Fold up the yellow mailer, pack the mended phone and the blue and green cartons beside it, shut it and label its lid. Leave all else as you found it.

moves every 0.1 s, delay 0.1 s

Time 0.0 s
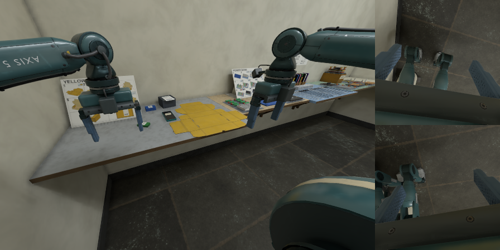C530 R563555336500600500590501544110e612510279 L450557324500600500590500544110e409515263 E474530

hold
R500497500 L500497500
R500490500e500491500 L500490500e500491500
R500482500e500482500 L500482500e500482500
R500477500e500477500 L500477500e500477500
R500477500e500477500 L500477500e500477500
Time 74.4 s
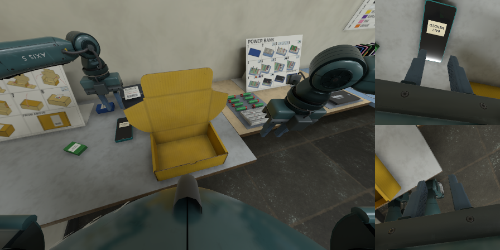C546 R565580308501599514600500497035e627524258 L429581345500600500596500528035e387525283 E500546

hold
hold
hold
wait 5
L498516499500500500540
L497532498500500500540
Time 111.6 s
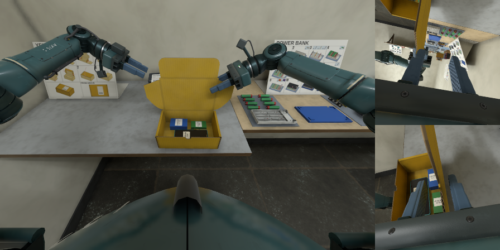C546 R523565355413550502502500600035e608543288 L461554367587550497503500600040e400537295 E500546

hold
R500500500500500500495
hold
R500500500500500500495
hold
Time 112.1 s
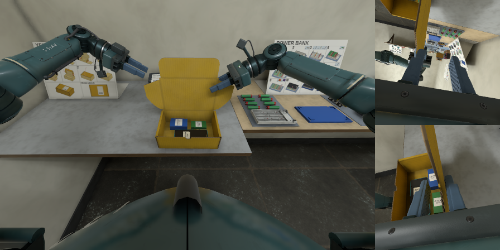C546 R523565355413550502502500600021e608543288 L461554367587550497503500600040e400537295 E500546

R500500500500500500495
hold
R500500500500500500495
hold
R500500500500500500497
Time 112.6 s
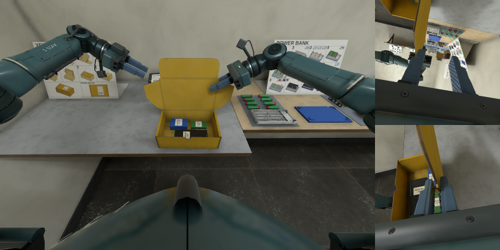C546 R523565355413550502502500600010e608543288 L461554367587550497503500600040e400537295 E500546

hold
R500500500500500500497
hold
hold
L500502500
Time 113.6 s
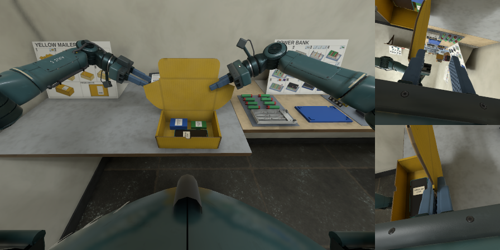C546 R523565355413550502503500600003e608542288 L463568363587550498503500600040e395542292 E500546

L515504474
L523500478
L530500485
L532500491
L531500495
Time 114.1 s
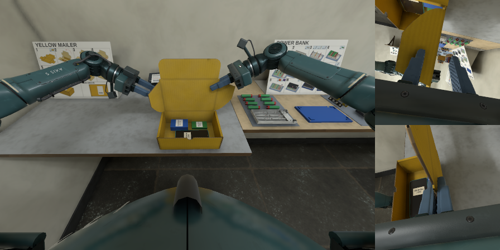C546 R523565355413550501502500600003e607542288 L474569353586550497503500600040e391543288 E500546

L527499501
L522499508
L513499508
hold
hold
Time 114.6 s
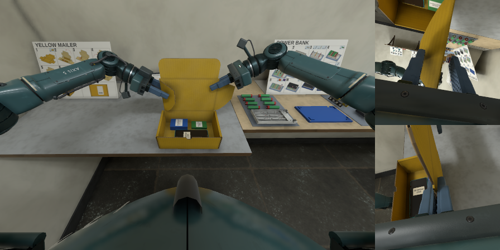C546 R523565355413550502503501600003e608542288 L483569354586550497503500600040e396543292 E500546

hold
L500500501500499500460
hold
hold
hold
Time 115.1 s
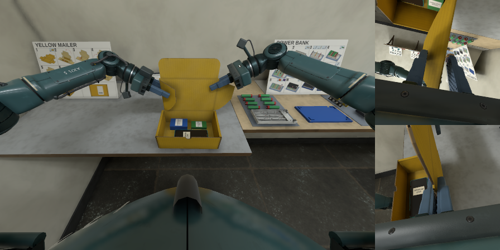C546 R523565355413550503503500600003e608542288 L484569354586550498503500600023e396543292 E500546

hold
hold
hold
hold
hold
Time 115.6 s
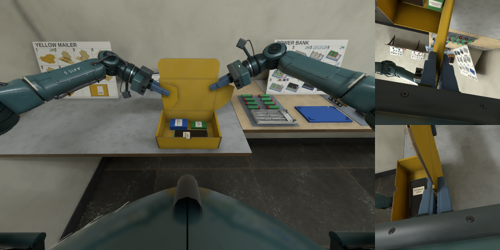C546 R523565355413550502502500600003e607542288 L484569354586550497504500600006e396543292 E500546

L501500500500499500500
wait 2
R501499500500500500540 L500500501
R504498500500500500540
R514492501500501500540
R526486501500501500540
R539480501500500500536
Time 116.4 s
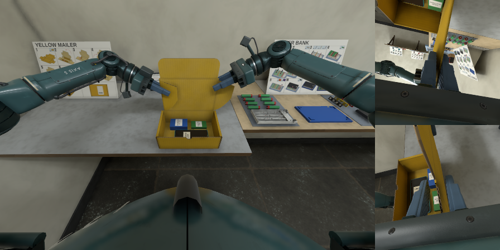C546 R531561355413550502503500600040e610541286 L484569354587550497503500600006e396543292 E500546

R544477505e508491492
R536484522e492491506
R522499536
R506523531
R496542514
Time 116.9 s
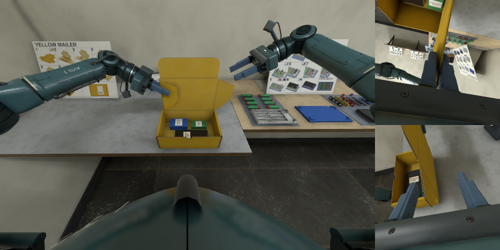C546 R544561366413550502502500600063e604539291 L484569354587550497503500600006e396543292 E500546

R495539493
R496523478
R490510471
R480505471
R471502479
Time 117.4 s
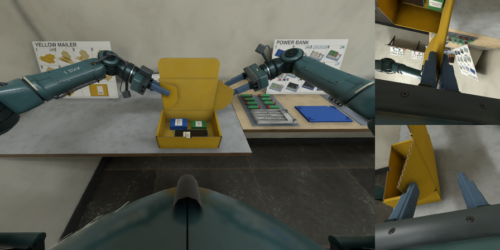C546 R539570356413550503503500600063e612546284 L483569354587550497504499600006e396543292 E500546

R468502486502499500500 L500500499501499500500e498496499
R477503486511500500500 L500501492511499500500
R491504482521500499500 L500503484521499500500
R499504479526500500500 L500505479526500499500
R499507480527500500500 L500507479526500499500
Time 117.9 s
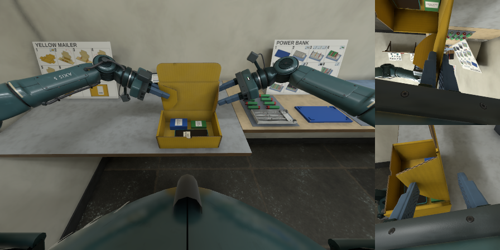C546 R530573346414548518503470595063e619549276 L483570348587548514502469595006e387544285 E500546

R499510482527500500500 L500510480526500499500
R499510482527499500500 L500512480526501500500
R499512483527500500500 L500514482526501500500
R502512485525500500500 L500514484524501500500
R519501490515500500500 L500510490515501500500
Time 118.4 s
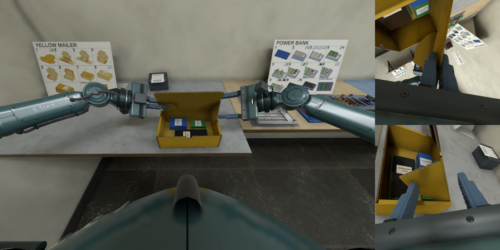C546 R530578337414536537502431572063e627554261 L483576339587536533502431572006e378550273 E500546

R535487495502501498500 L500505496
R531478495490504493500 L500503498502500499500
R517474493483507488500e504474498 L500504497504500499500
R509472491478509484500e499474510 L500505496506500499500
R508469490476511482500e495477519 L500506496507500500500
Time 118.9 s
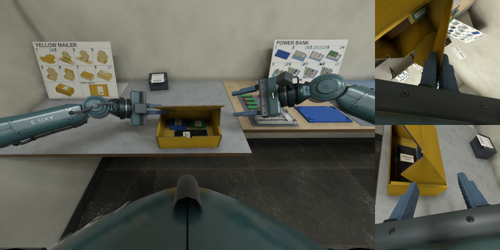C546 R542565333427559534498449586063e630544255 L483578337587532537502422563006e377552270 E500546

R505470490476512481500e487476529 L500505497506500500500
R499473490476512481500e481474537 L500503498
R484480491480509480500e472471545
R466487493486506479500e461468551
R454494494490504479500e451467552
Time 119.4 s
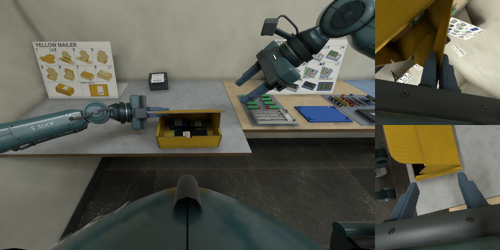C546 R536554328456588519502480598063e618529276 L483578337587530538502420560006e376553269 E500546

R450498496492503481500e443469548
R450500497493502482500e438471541
R450501496493502482500e433468532
R451503496493503482500e429472525
R453505496494503483500e429481519
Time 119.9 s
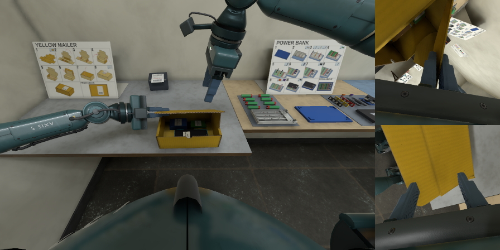C546 R509554326489599506502494600063e584513297 L483578337587530538502420560006e377553269 E500546

R458511496496501488500e442493513
R465517495e462502508
R476524494502500500500e482506505
R485528492507500501500
R493531494513500500500e502509503
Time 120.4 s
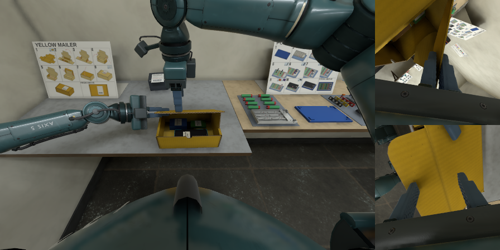C546 R493566323501600509503491600063e566513301 L483579336587531538502419559006e376553269 E500546

R497533499519500500500e504509503
R499533510517500501500e504510503
R500530520510500501500e501512504
R501525525497500500500
R501518525482500500500
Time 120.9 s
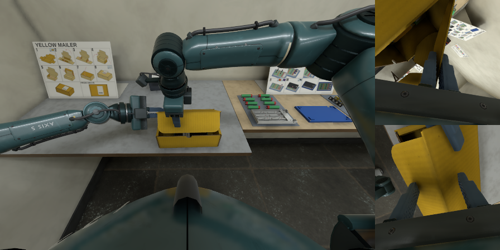C546 R492580329501598519502481598063e566519303 L483579337587531539502420559006e377553269 E500546

R502514516484500501500 L501501498502501499500
R501512506498500501500 L501505496507501499500
R501511499509500500500 L500507494510501499500
R501510498513501499500 L500508494510501499500
R501510499513501500500 L500509494510500499500
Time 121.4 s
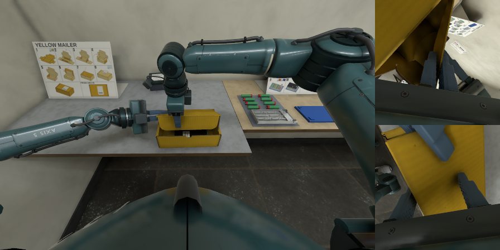C546 R492585330500598519503481598063e565523304 L483581335587525542502412548006e376558266 E500546

R501510499513500500500 L501509494511500499500
R501508500509500500500 L501507495508501499500
R501503501504500500500
L501501498
hold
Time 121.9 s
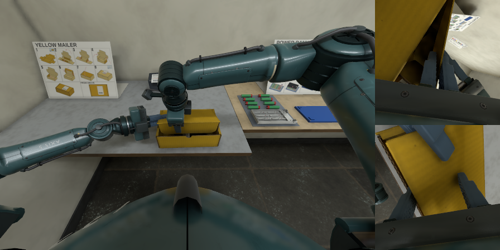C546 R492588329500595531502469595063e566523304 L483584334587519545501407537006e376565263 E500546

L501501498499501499527
hold
L500500498
L493496496
L484494492
L477492488
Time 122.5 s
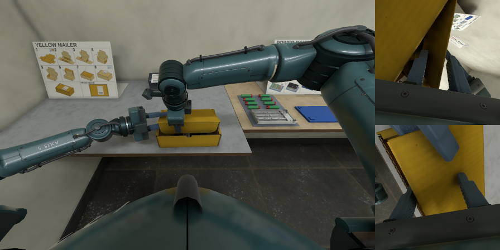C546 R492588330500595531502469595063e566523304 L481583333588519544501407537033e375565259 E500546

L472491486
R501503501502500500500e498496499 L470491485
R501506500506500499500e498496499 L470491485e487480470
R500508500508501499500e497499500 L478493489500500500500
R500509500508500500500e497499500 L491496496
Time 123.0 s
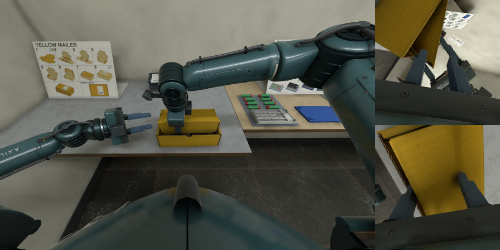C546 R493590330501592538502462592064e565522304 L465578325588519544501407537033e368558244 E500546

R500506500506500500500e498499500
R500503500
hold
hold
hold
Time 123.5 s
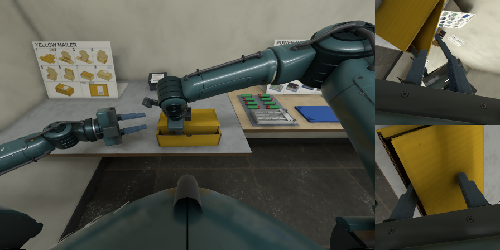C546 R493591329501590543502457590064e565521304 L464578324588519544501407537033e368557244 E500546

hold
L500500501
hold
hold
R500501500498500500513 L499500500
R500499499487498500500
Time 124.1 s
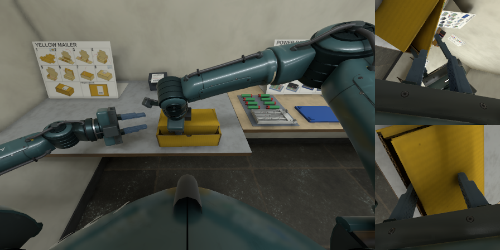C546 R493591329501591540502460591070e565522304 L464578325588519544501407537033e368557244 E500546

R501497497476497500500
R501495496471497500500
R500495494470499500500
R500500493470500500500
R500505492473499500500
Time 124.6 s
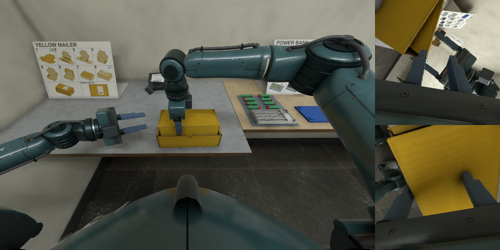C546 R493589328500600495499505600077e564528305 L464578325588519544501407537033e368557243 E500546

R500509493484499500500
R500510495494500499500
R500508497
hold
hold
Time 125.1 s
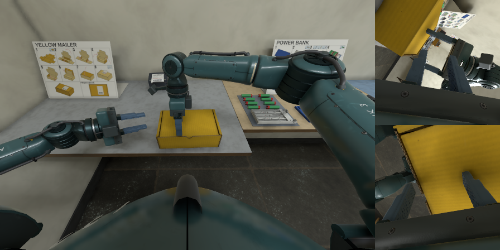C546 R493591326500598482499518598077e562533306 L464578325588519544501407537033e368557244 E500546

R500503499
R500504499
hold
R500504499
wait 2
R500494499499500500500 L509489507500500500497
R502485501500500500500e501490499 L517479512
R510479508503498501500e510484497 L513483509
